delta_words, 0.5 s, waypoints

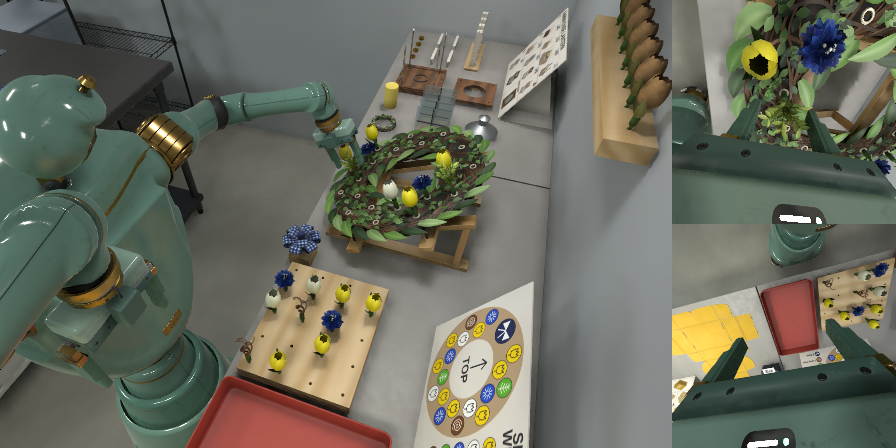R -275 538 285, 0 100 0, 35 0 94, 110. L 28 837 985, 41 90 -17, 84 -44 -30, 62. Base. Camera 971, -1 75 67, 100 1 0

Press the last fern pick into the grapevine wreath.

R right 2 away 1 tipaway 0 L right 2 down 5 near 1 tipaway 0 close 5
